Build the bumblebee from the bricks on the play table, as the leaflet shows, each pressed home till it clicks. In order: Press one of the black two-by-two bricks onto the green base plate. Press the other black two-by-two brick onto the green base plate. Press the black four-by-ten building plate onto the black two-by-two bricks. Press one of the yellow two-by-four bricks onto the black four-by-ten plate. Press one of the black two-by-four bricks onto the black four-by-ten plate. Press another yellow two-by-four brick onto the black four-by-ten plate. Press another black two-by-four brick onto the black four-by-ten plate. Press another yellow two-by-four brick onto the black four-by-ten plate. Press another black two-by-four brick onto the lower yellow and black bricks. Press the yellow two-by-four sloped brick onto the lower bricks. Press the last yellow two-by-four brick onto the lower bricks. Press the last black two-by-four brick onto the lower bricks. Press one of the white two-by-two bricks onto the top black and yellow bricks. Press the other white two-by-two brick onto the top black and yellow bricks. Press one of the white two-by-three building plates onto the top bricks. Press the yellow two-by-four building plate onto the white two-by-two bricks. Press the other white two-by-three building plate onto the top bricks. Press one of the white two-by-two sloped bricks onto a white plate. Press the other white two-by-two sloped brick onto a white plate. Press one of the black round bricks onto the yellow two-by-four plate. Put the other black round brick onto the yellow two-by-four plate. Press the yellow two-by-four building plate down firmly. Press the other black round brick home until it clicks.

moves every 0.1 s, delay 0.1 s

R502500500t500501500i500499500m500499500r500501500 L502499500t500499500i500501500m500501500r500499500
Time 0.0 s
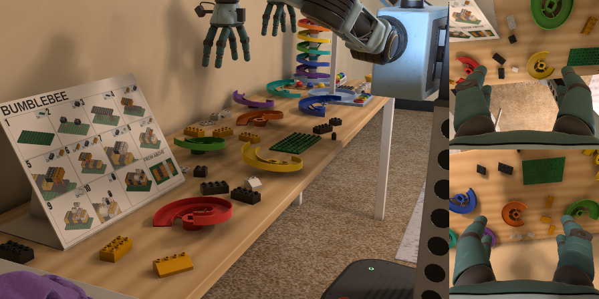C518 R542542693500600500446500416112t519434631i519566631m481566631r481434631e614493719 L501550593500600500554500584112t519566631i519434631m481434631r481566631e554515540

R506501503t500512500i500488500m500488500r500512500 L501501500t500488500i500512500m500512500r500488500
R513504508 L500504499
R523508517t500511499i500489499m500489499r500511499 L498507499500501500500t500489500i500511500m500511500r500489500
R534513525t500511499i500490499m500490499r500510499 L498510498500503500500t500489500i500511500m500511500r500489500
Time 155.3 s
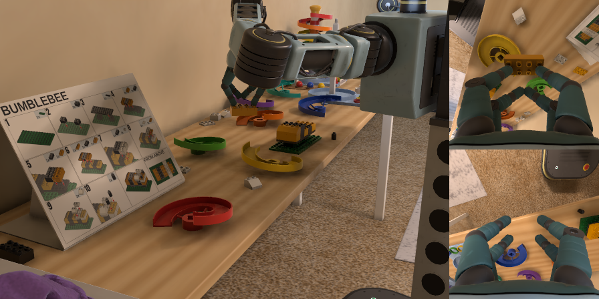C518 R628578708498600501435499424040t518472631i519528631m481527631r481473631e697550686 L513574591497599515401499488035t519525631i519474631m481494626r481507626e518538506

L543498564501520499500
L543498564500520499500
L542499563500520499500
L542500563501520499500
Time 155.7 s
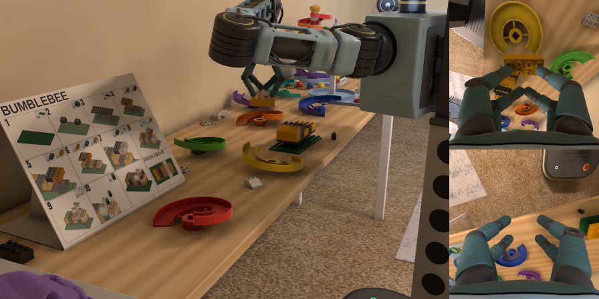C518 R628578708498600501435499424040t518472631i519528631m481527631r481473631e697550686 L525573611501599515400500509035t519525631i519474631m481494626r481507626e505532530

L542502563501519499500
L543503563501518500500e507493577
L543505563501516500500e515493575
L542510563501514500500
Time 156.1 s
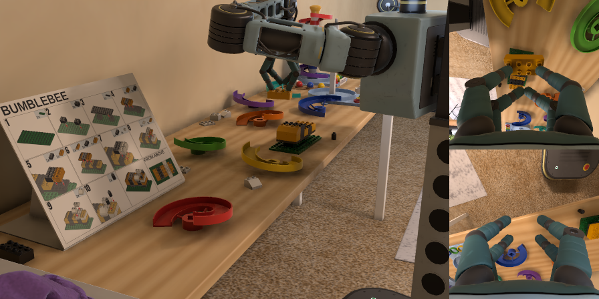C518 R628578708498600501435499424040t518472631i519528631m481527631r481473631e697550686 L539574634505599513405500532035t519525631i519474631m481494626r481507626e503529559

L540516560501511500500
L534526550501508500500
L526535537502506500500
L516539522
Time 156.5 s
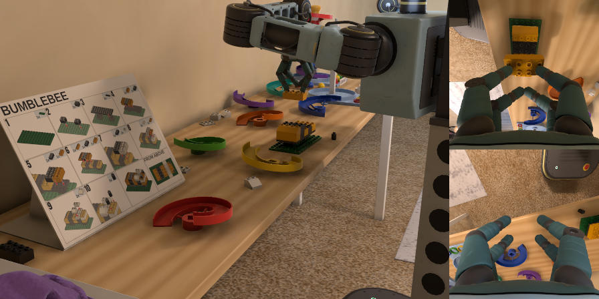C518 R628578708498600501435499424040t518472631i519528631m481527631r481473631e697550686 L553579656507599512411500546035t519525631i519474631m481494626r481507626e511529583

L508539510
L503532503
L501524500
L501513499
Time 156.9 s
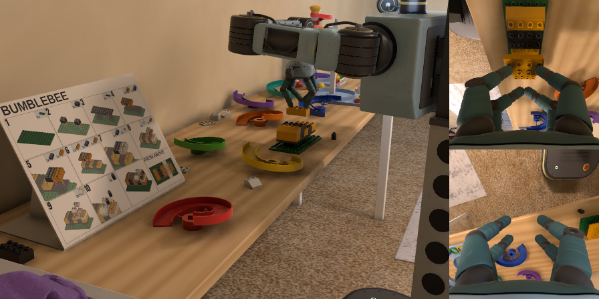C518 R628578708498600501435499424040t518472631i519528631m481527631r481473631e697550686 L557593662507599513412500548035t519525631i519474631m481494626r481507626e514536589

L500505499500501500500t500490497i500516495m500497501r500503501
L500501498t500494499i500510497m500492503r500508503
hold
Lm500495502r500505502
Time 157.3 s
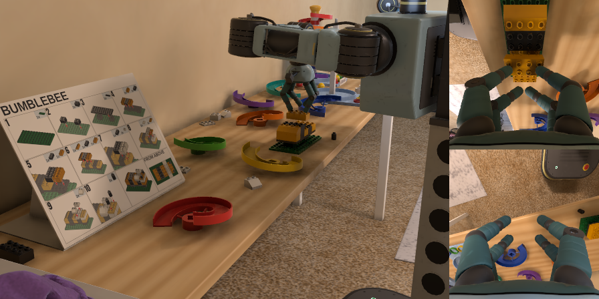C518 R628578708498600500435499424040t518472631i519528631m481527631r481473631e697550686 L557596662507599513413500549035t519525631i519474631m481489627r481511627e514537589

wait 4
L500500498
hold
hold
hold
L499502499
L499505500499499500500
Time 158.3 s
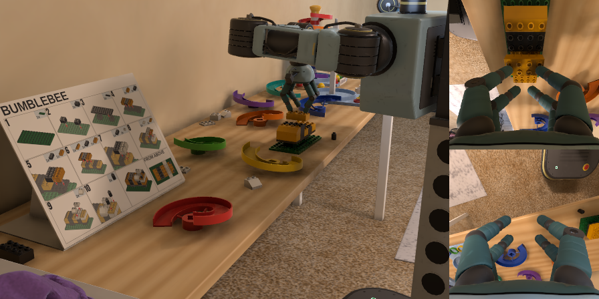C518 R628578708498600500435499424040t518472631i519528631m481527631r481473631e697550686 L557596662507599513413500549035t519525631i519475631m481486628r481514628e514537589

L499509500
L500511499
L499511498499500501500
L499510497
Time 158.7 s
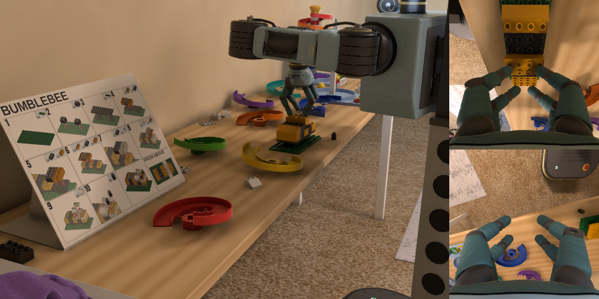C518 R628578708498600500435499424040t518472631i519528631m481527631r481473631e697550686 L557599662507599512412501548035t519525631i519475631m481486628r481514628e514538589

L499508497
L499507497
L499506498t500495499i500507499m500497501r500503501
L500505498t500499500i500502500m500491502r500509502
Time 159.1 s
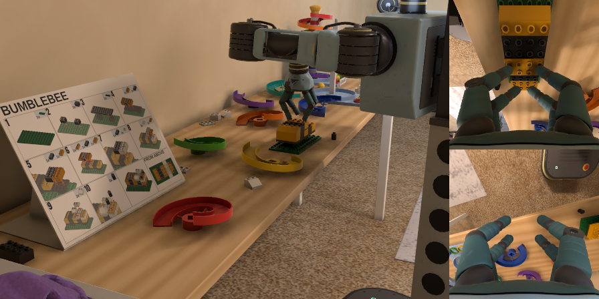C518 R628578708498600500435499424040t518472631i519528631m481527631r481473631e697550686 L556602662506599511413500548035t519525631i519475631m481486628r481514628e514540590

L500507499t500502500i500499500m500487502r500512502
L500509499i500498500m500489502r500511502
L500510499
L500511499t500502501i500497501
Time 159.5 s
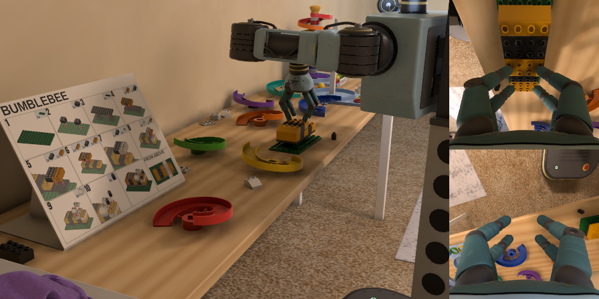C518 R628578708498600501435499424040t518472631i519528631m481527631r481473631e697550686 L556603661506599511412500548035t519526630i519475630m481475631r481525631e515540590

L500513499r500501500
L500513499i500496502
Lt500503502
hold
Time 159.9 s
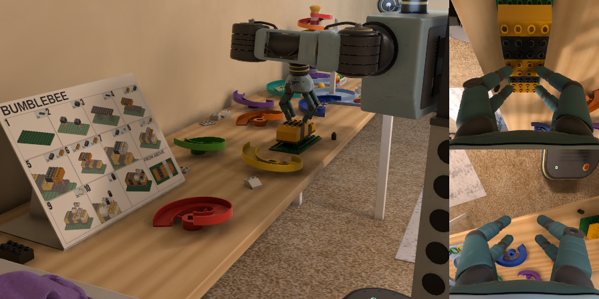C518 R628578708498600501435499424040t518472631i519528631m481527631r481473631e697550686 L556604662505599510412500548036t519526630i519475630m481473631r481527631e515540590

L499513498501500498500i500495503
Lt500503502
Li500494503
L499511499t500504502i500493503
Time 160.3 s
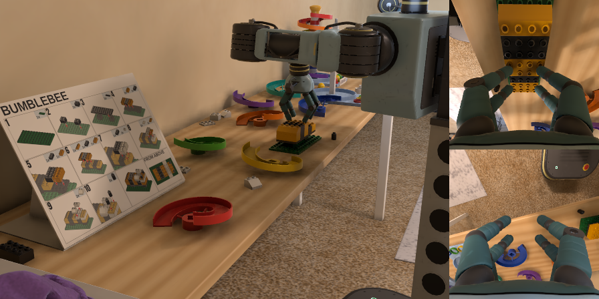C518 R629578708498600501435499424040t518472631i519528631m481527631r481473631e697550686 L556604662505599510412499548035t519526631i519475630m481473631r481527631e515540590

L499501499
L499488499i500492503
L499475498
L498463495501501499500t500503500i500495500m500498500r500502500
L491459485501502499500t500499499i500501499
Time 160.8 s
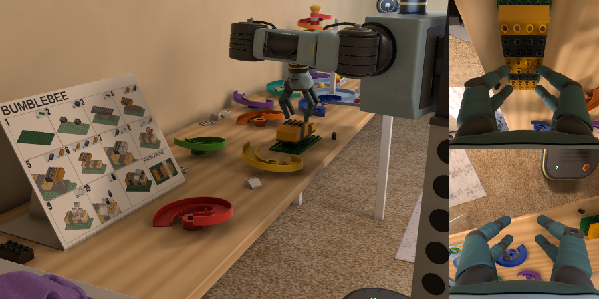C518 R628578709498600500435499424040t518472631i519528631m481527631r481473631e697550686 L556600662506599510412501548045t519530632i519469633m481473631r481527631e514539589

L482460474501503499500i500503498m500499500r500501500
L470469461501504499500
L462479451501506499500i500502499
L457488445501507499500
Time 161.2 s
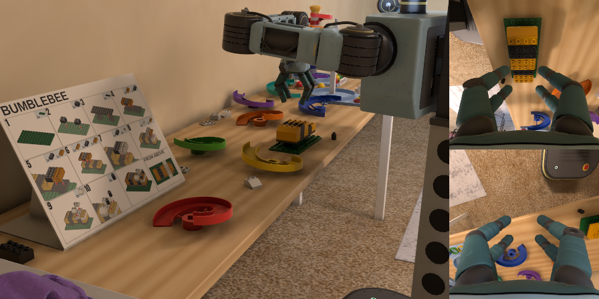C518 R628578708498600500435499424040t518472631i519528631m481527631r481473631e697550686 L551587654508599512414501551043t519529631i519470632m481472631r481528631e509534580

L456493442501508499500e482500431
L456497441500508499500
L456499441500508499500
L456500441500508499500
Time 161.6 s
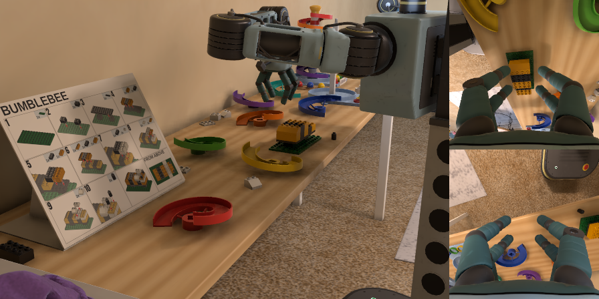C518 R628578708498600500435499424040t518472631i519528631m481527631r481473631e697550686 L537583637510599513418500557042t519529631i519471631m481472631r481528631e502534556

L456501441500507499500
L456501441500507499500
L456502442500508499500
L455502442500508499500
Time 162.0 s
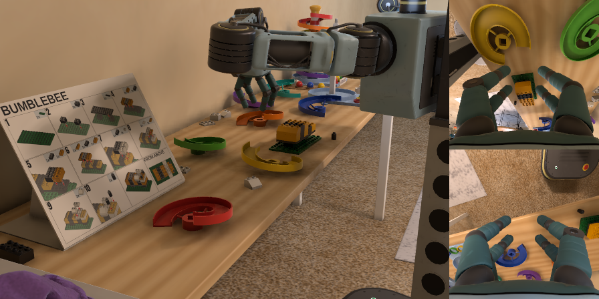C518 R628578708498600500435499424040t518472631i519528631m481527631r481473631e697550686 L522583616512598514424500565042t519529631i519471631m481472631r481528631e505537530

L456502443500507499500
L459502447500506500500
L464502452500505500500
L470502460
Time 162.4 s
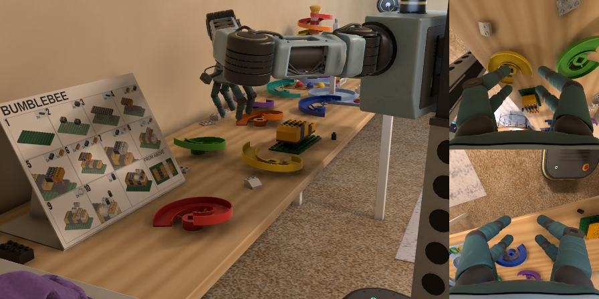C518 R628578708498600500435499424040t518472631i519528631m481527631r481473631e697550686 L506584596515598514430501571042t519529631i519471631m481472631r481528631e513539512

L476501467
L482501476499501500500
L488500483
L493500490
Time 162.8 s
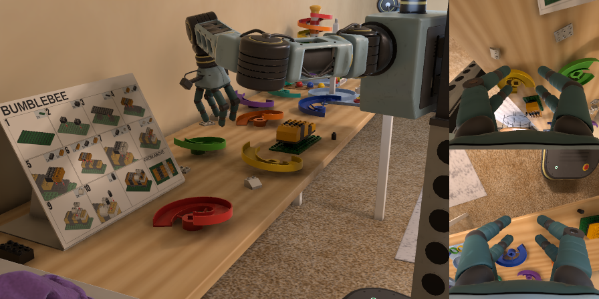C518 R628578708498600500435499424040t518472631i519528631m481527631r481473631e697550686 L495584581516598513432501574042t519529631i519471631m481472631r481528631e519540505

hold
hold
hold
hold
hold
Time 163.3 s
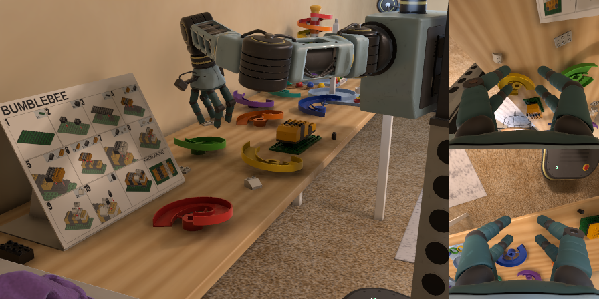C518 R628578708498600501435499424040t518472631i519528631m481527631r481473631e697550686 L494584578516598513433501574042t519529631i519471631m481472631r481528631e519540504

hold
L501500500
hold
hold
L501500500
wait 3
B502506504
B504517510
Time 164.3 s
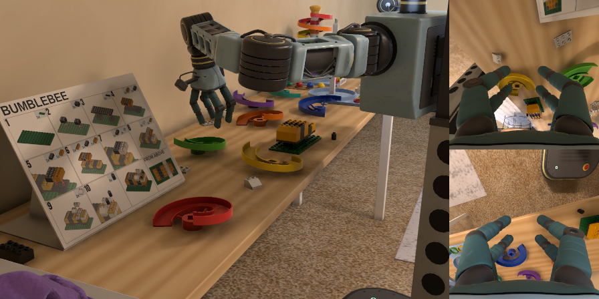C518 R628578708498600501435499424040t518472631i519528631m481527631r481473631e697550686 L494585579516598513433501574042t519529631i519471631m481472631r481528631e519540504

B507530517
B510541523
B512551529
B514558533
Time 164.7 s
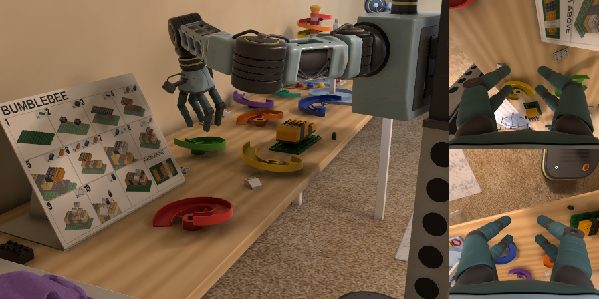C518 R613578702498600500438499421040t518472631i519528631m481527631r481473631e683550683 L485584566515598513429501571042t519529631i519471631m481472631r481528631e514540493

B514562535
B514563536
B514562536
B514559535
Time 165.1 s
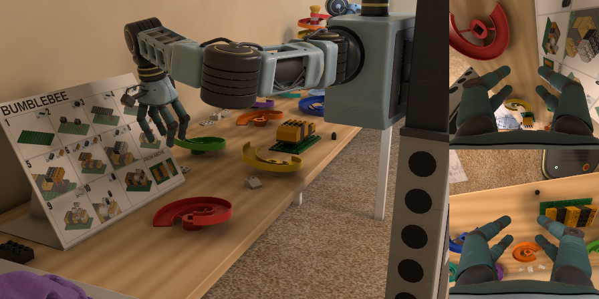C518 R579578684498600500447499415040t518472631i519528631m481527631r481473631e651550672 L466585536514598515423501563042t519529631i519471631m481472631r481528631e502540466

B512553531
B510544526
B508534520
B506523513
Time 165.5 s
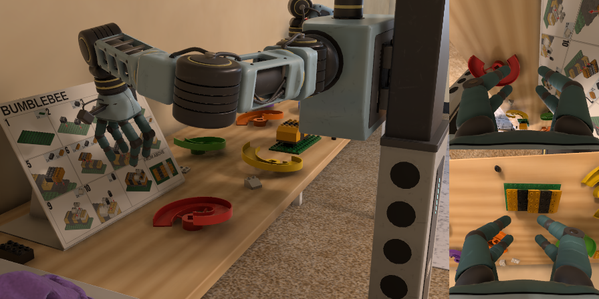C518 R551578664499600500455500411040t518472631i519528631m481527631r481473631e624550660 L452585506513598517417501556042t519529631i519471631m481472631r481528631e495540441

B503511506
hold
hold
hold
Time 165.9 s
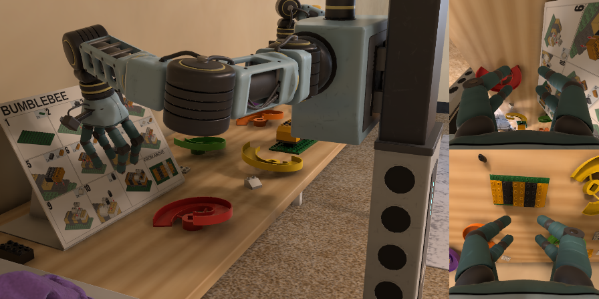C518 R544578659498600500457499410040t518472631i519528631m481527631r481473631e617550656 L449585499512598517416501554042t519529631i519471631m481472631r481528631e493540434

hold
hold
hold
hold
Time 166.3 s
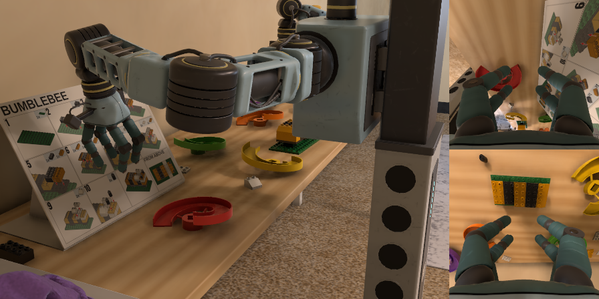C518 R544578659498600500457499410040t518472631i519528631m481527631r481473631e617550657 L449585499512598516416501554042t519529631i519471631m481472631r481528631e494540434

L502500491
L503501479
L505502463
L507502450
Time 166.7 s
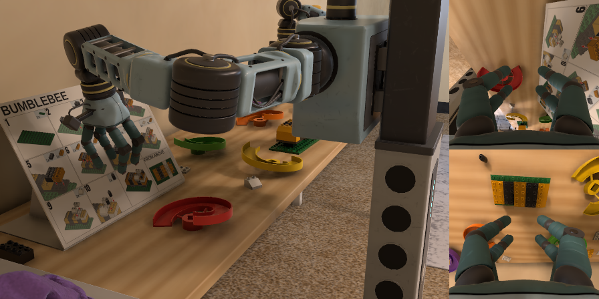C518 R544578660498600500457499410040t518472631i519528631m481527631r481473631e617550656 L449585496512598516416501554042t519529631i519471631m481472631r481528631e496540433

L508503439
L507504432
L504505428
L498506428499500501500e528502491
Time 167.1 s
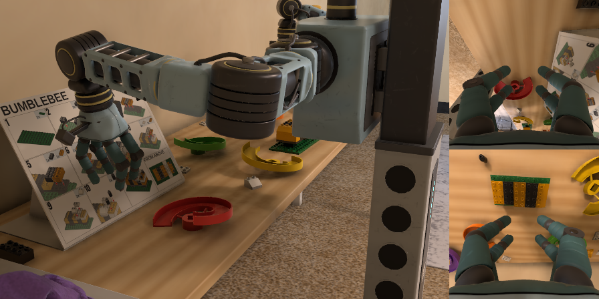C518 R545578659498600500457499410040t518472631i519528631m481527631r481473631e617550656 L452586476512598517416501554042t519529631i519471631m481472631r481528631e509540426

L483509434e509503497
L467512446
L450513471
L441513498
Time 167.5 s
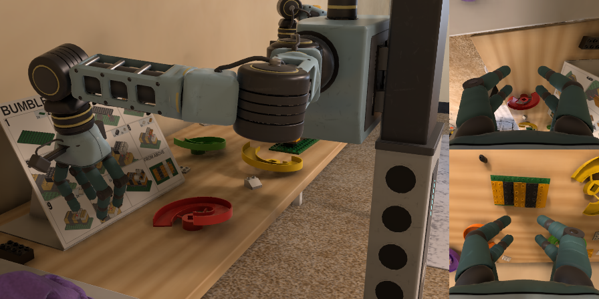C518 R545578659498600500457499410040t518472631i519528631m481527631r481473631e617550656 L447589453511598517415500553042t519529631i519471631m481472631r481528631e515541425

L439511525
L444508543498500502500
L450506554
L455505558
